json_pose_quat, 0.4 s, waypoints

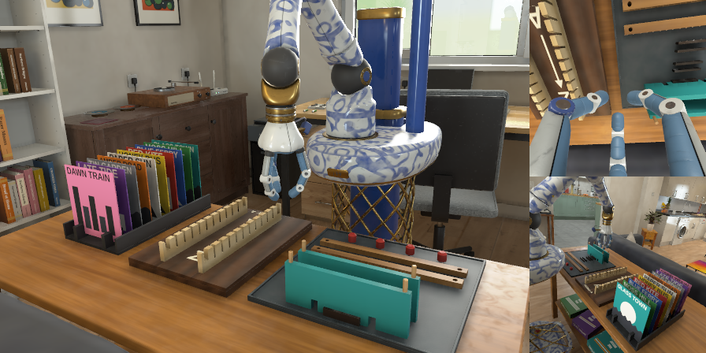R 515 40 189, -2 -3 -100, 58 82 -4, 29, tips 0 -23 147, 19 12 146, -19 11 147. Base. Camera 1284 512 502, -79 -53 -30, -54 84 -4
{"arm": {"position": [0.515, 0.040, 0.189], "rotation": [0.004, -0.302, -0.953, 0.018], "gripper": 0.029, "thumb": [0.000, -0.023, 0.147], "index": [0.019, 0.012, 0.146], "middle": [-0.019, 0.011, 0.147]}, "base": [0.000, 0.000, 0.000]}

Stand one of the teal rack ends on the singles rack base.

{"arm": {"position": [0.548, 0.149, 0.213], "rotation": [0.000, -0.502, -0.865, 0.006], "thumb": [0.000, -0.022, 0.147], "middle": [-0.019, 0.012, 0.146]}}
